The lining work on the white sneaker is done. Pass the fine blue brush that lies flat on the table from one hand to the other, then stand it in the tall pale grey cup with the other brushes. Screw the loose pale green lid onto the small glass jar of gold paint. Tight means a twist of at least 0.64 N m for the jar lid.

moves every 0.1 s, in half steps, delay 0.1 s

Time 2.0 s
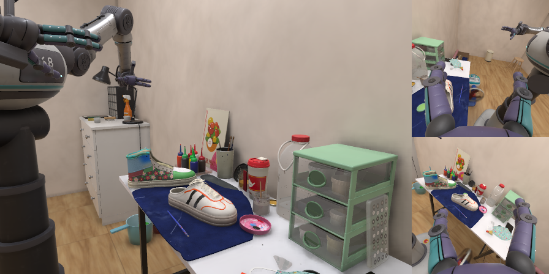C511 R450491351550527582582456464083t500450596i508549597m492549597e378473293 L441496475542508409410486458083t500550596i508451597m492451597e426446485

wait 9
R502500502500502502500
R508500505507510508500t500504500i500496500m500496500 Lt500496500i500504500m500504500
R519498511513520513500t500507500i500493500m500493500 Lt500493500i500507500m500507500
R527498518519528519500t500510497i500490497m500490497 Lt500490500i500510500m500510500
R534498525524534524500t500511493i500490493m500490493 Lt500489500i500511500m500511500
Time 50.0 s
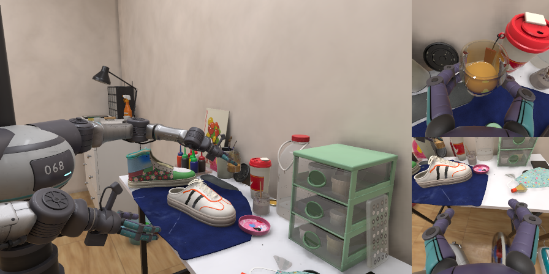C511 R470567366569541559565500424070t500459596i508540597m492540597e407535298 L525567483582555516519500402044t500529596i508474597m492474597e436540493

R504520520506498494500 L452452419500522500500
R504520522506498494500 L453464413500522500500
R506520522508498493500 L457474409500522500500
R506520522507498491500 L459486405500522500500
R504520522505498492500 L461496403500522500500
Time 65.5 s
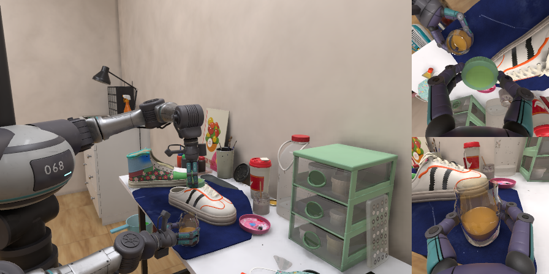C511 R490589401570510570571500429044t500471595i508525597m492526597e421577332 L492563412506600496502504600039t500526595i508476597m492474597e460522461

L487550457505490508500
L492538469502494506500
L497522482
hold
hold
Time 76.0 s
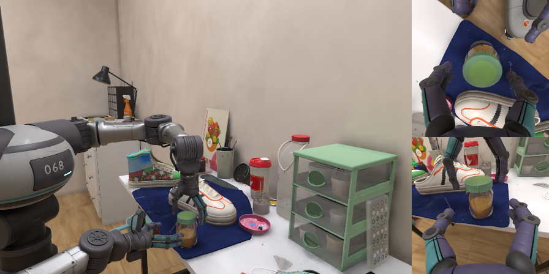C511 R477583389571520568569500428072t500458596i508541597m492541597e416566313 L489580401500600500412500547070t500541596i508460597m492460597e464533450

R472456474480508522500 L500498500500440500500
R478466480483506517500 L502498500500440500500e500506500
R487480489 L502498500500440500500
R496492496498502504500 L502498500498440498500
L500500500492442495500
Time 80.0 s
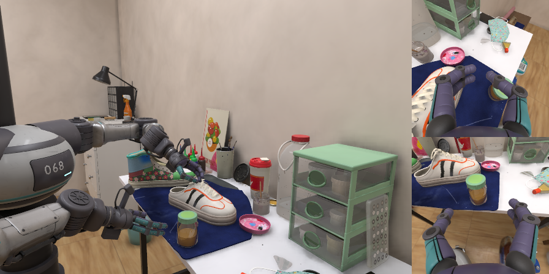C511 R470573382569542558564501423072t500458596i508541597m492541597e419545307 L496559416573555460452500412012t500513593i508489594m492489594e445538486

L539490597500472500500t500497501m500503501
L538498599502472500500t500496500i500504500m500505500
L538500599502472500500t500495500i500505500m500505500
L538500599500474498500t500495500i500505500m500505500
L538500599500472498500i500505500m500505500
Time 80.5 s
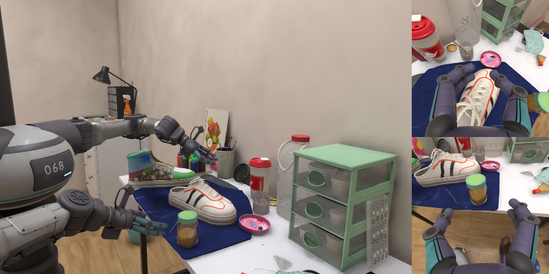C511 R470573382569542558564500423072t500458596i508541597m492541597e419545307 L506556443581555480475500403018t500517596i508488597m492489597e435536493

L540502599500472500500t500495500i500505500m500505500
L541512595500472500500t500495500i500505500m500506500
L543524591500472500500t500495500i500505500m500505500
L547538585500474500500t500495500i500505500m500504500
L550550578500474500500t500495500i500504500
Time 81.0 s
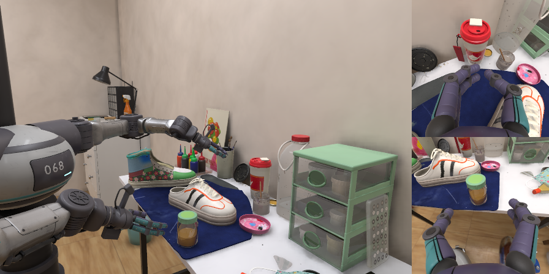C511 R470573382569542558564500423072t500458596i508541597m492541597e419545307 L517559469584554501501500400003t500510596i508495597m492496597e432537495

L550556576500474500500t500495500
Re500498500 L549558570502476500500t500495500e538522475
Re498508500 L548558556502480500500t500496498i500504498m500504498
L545560543500486500500t500489494i500510495m500510495
L542556527t500483488i500515491m500515491
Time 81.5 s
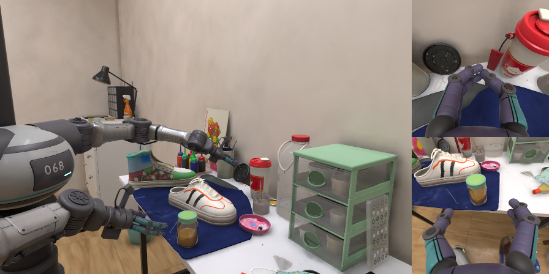C511 R470573382569542558564500423072t500458596i508541597m492541597e419546307 L530573489582554519523501403000t500504596i508498597m492498597e440541490

L537554517500498500500t500490494i500509495m500509495
L529546510500498500500t500499500i500501500m500501500
L518538505t500502501
L508526503
L502516502
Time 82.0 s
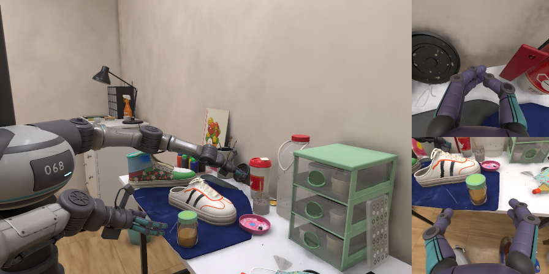C511 R470573382569542558564500423072t500458596i508541597m492541597e419546307 L538587494581554522526500403000t500501594i508501596m492501596e451547479

Lm500501499
L500502500m500500499
hold
hold
L486482497t500501500i500499500
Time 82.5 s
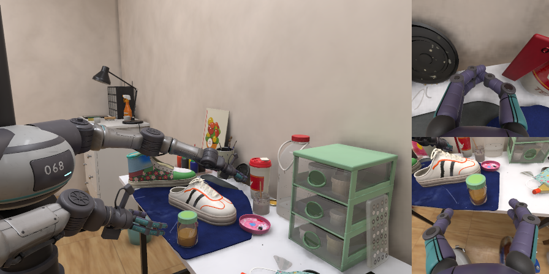C511 R470573382569542558564500423072t500458596i508541597m492541597e419546307 L539589494581554522526500403000t500502594i508501596m492501596e452549477

L471462492t500509502i500490502m500491502
L457444487t500526504i500473504m500473504
L448434480500504500500t500536502i500462501m500466502
L443430464500512500500t500531500i500468499m500467500
L444432448500518500500t500518498m500479498
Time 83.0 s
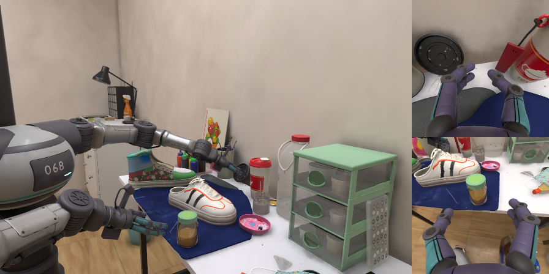C511 R470573382569542558564501423072t500458596i508541597m492541597e419546307 L531579491581554521525500403029t500522598i508481600m492482599e442542488

L445434434500524500500m500490498
L446440426500528500500t500502499i500497499
L448448418500530500500
L447458414500530500500
L447474410500530500500
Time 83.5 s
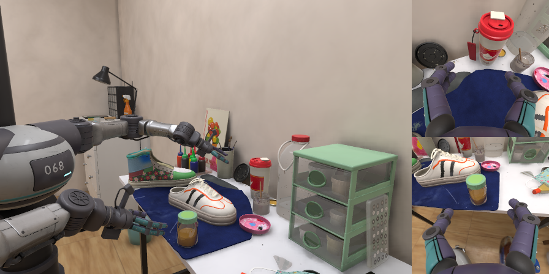C511 R470573382569542558564500423072t500458596i508541597m492541597e419546307 L516562473584554503504501400065t500539596i508462597m492462597e430537496

L447486406500530500500
L449494404498528500500
L449498404498528500500
L449500406500528500500
L449500404500530500500
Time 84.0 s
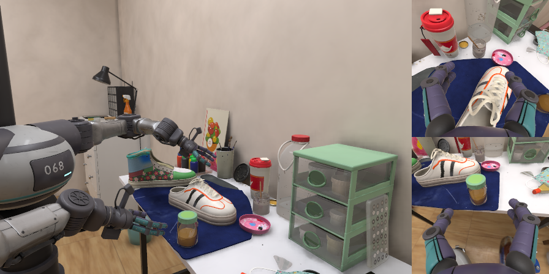C511 R470573382569542558564500423072t500458596i508541597m492541597e419546307 L503558447582554481477500403066t500539596i508462597m492462597e430537496

L451504403500530500500
Re500498500 L451512405500528502500e540510477
L451532413500526502500
L454552423500524500500
L459570435500520500500
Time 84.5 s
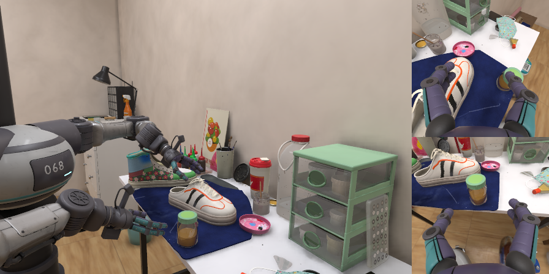C511 R470573382569542558564500423072t500458596i508541597m492541597e419546307 L490562422574555461453500412066t500539596i508462597m492462597e439538491

L462582445500516500500
L469576456500514500500
L478558470500510500500
L487532483
L496510494500502500500
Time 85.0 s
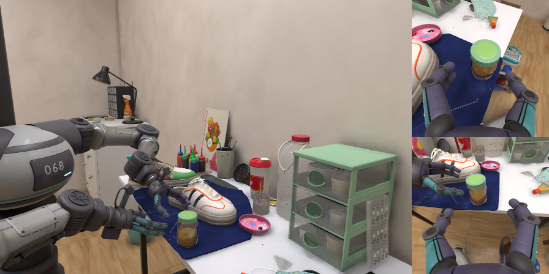C511 R470573382569542558564500423072t500458596i508541597m492541597e419546307 L481580408567555450440501420066t500539596i508462597m492462597e446547484

L500500500
hold
hold
hold
L515512489
L530526478e516522475
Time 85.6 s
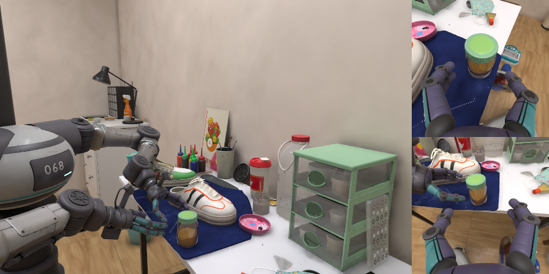C511 R470573382569542558564500423072t500458596i508541597m492541597e419546307 L480582407567555450440501420066t500539596i508462597m492462597e447548483

L538532471
L534530473
L521518484
L508506495
hold
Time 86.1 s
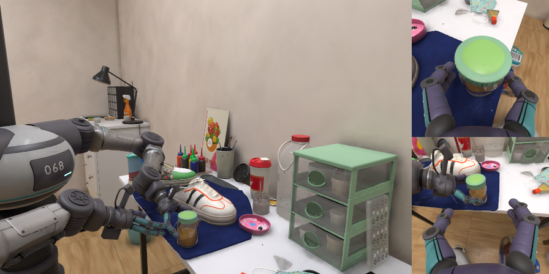C511 R470573382569542558564501423072t500458596i508541597m492541597e419546307 L488588401567555450440501420066t500539596i508462597m492462597e451553476

hold
Lt500494501i500503500m500503500
Lt500493500i500504500m500504500
Li500504500m500504500
Lt500498500i500505500m500504500
Li500504500m500504500
Li500505500m500504500
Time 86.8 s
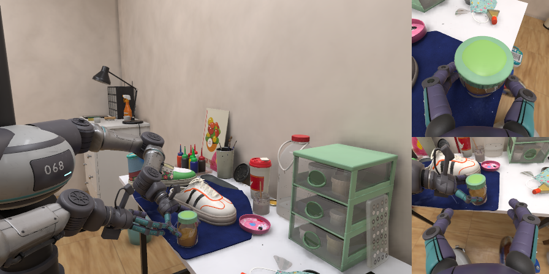C511 R470573382569542558564501423072t500458596i508541597m492541597e419546307 L489588401567555450440501420054t500533596i508467597m492467597e451553476

Lt500498500i500505500m500504500
Lt500497500i500505500m500504500
Lt500496500i500505500m500505500
Li500505500m500505500
Lt500502500i500500499m500505500
Lt500498500i500502500m500502500
Lt500488499i500508499m500508499
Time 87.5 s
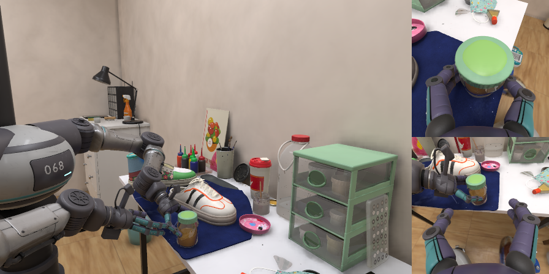C511 R470573382569542558564500423072t500458596i508541597m492541597e419546307 L489588401567555450440501420047t500532596i508473597m492473597e451553476

Lt500478496i500515497m500513497
Lt500477495i500517497m500516497
Lt500476494i500519496m500518496
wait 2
L500480500
L500458502
L505434510500496500500
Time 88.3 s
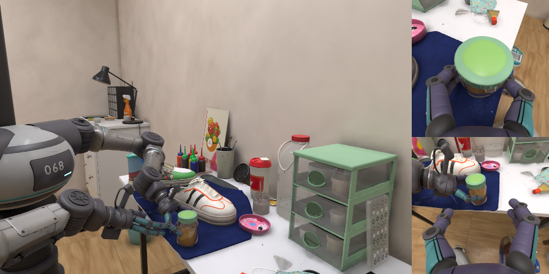C511 R470573382569542558564501423072t500458596i508541597m492541597e419546307 L489587401567555450440501420044t500529596i508474597m492474597e451552476

L512418521500494500500
L521412537500490500500
L528412550500486500500
L531418562500482500500
L534432572500480500500
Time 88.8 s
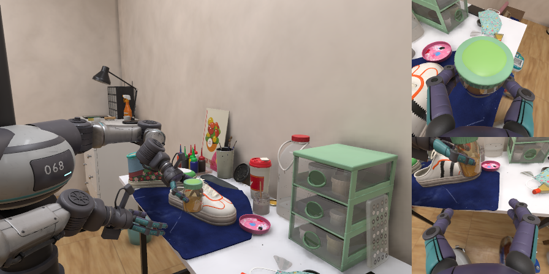C511 R470573382569542558564501423072t500458596i508541597m492541597e419546307 L493567409570555455446500416044t500529596i508474597m492474597e449540482

L536454583500476500500
L539474593500474498500
L537488597500474498500
L538496599500472500500
L538498599500472500500
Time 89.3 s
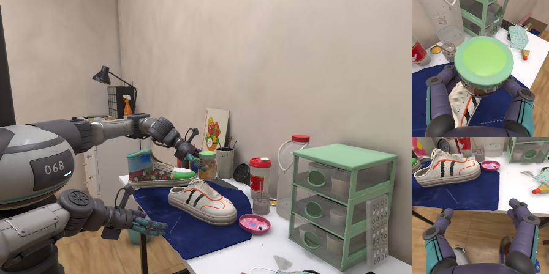C511 R470573382569542558564501423072t500458596i508541597m492541597e419546307 L502556432579554471465501406044t500529596i508474597m492474597e438536491

L538500599500472500500
L538500599500472500500
L537502597500472500500
L541512595500472500500
L545524591500472500500
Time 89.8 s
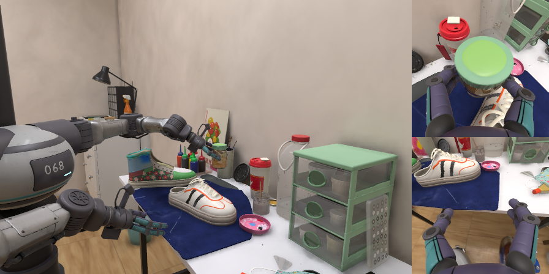C511 R470573382569542558564500423072t500458596i508541597m492541597e419546307 L512556459584554492491500400044t500529596i508474597m492474597e431536495

L547538585500474500500
Re500500502 L548548579500474500500e523514488
L550554574500474500500
L549558570502476500500
L546558557502480500500
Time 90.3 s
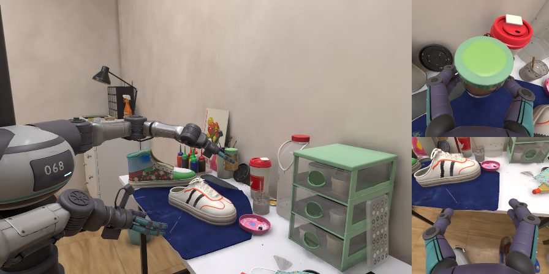C511 R470573382569542558564500423072t500458596i508541597m492541597e419546307 L524567483583555513515500401044t500529596i508474597m492474597e436538493

L543558541500486500500
L542556527
L537552515
L527544508
L519536507
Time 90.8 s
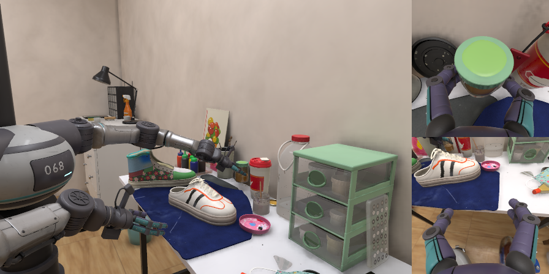C511 R470573382569542558564500423072t500458596i508541597m492541597e419546306 L536583493581555521525500403044t500529596i508474597m492474597e448544483

L510526503
L502516502
hold
hold
hold
